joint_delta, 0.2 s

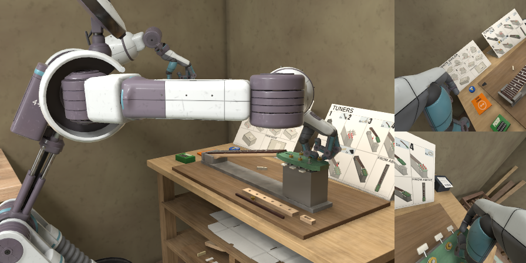R joints 119 46 -95 107 55 -99 111, 768 -240 169, 0 0 -100, 61 -79 -1, 0, tips 24 44 133, 27 72 135, 9 55 79. L joints 114 97 -67 121 85 -72 26, 562 518 351, 0 0 -100, -100 0 0, 42, tips 22 -16 147, 21 -101 148, 9 -55 93. Torso joints 427. Base. Camera -18 -1274 566, 33 92 -23, 94 -35 -4

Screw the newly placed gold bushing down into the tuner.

R513540484532474609353500t501499500i500501500m500499501 L502500502501501498501500t499499500i500500500m500500499 T499 B500500500
